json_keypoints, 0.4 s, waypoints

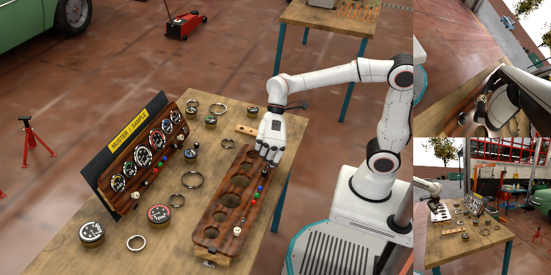R 457 179 86, 14 4 -99, -33 94 -1, 8, tips 25 45 154, 25 85 157, 9 64 89, -14 61 80, -31 59 72. Base. Camera 256 1339 1114, 29 -73 -62, -92 -39 3
{"arm": {"points": [440.4, 173.3, 204.9, 461.9, 165.4, 86.3, 452.6, 191.7, 86.1], "thumb": [24.6, 45.3, 154.1], "index": [25.2, 85.0, 156.6], "middle": [9.4, 63.9, 88.5], "ring": [-14.2, 61.3, 79.6], "little": [-31.1, 59.3, 72.4]}, "base": [0.0, 0.0, 0.000]}

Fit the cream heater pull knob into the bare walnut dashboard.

{"arm": {"points": [443.0, 171.1, 190.7, 463.1, 166.9, 72.0, 456.3, 185.7, 71.9], "thumb": [25.3, 51.6, 151.8], "index": [26.3, 78.3, 153.9], "middle": [9.4, 63.9, 88.4], "ring": [-14.4, 61.8, 79.3], "little": [-30.5, 59.3, 72.4]}, "base": [0.1, -0.2, 0.000]}
